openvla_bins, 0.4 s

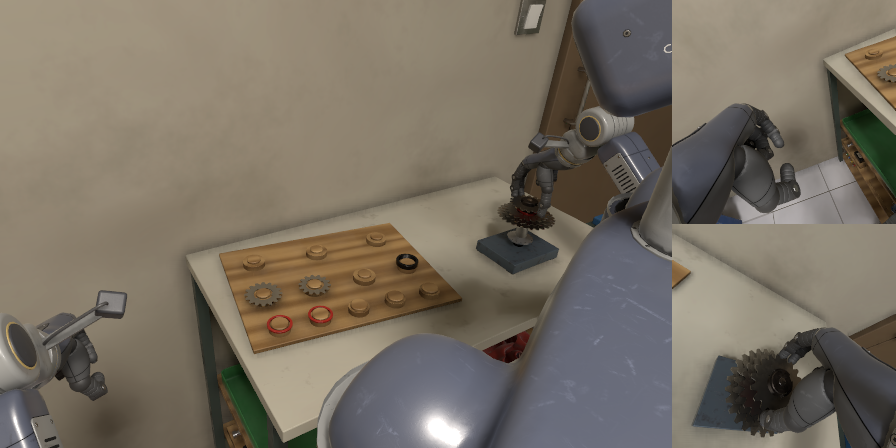R 408 -48 1042, -4 86 51, -25 -50 83, 69, tips 15 5 125, 24 89 125, 7 89 125, -10 43 56, -22 42 50. L -303 189 628, 17 69 71, 53 54 -66, 11, tips 17 -28 107, 18 -65 108, 6 -44 74, -10 -40 66, -21 -39 60. Base. Camera 1405, 4 -86 -51

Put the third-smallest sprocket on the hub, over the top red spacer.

128 133 131 128 128 128 179 128 116 128 128 135 128 128 134 129 128 128 128 128 128 128 128 128 128 128 128 128 30 128 128 128 128 128 128 128 128 128 128 128 128 128 128 128 128 128 128
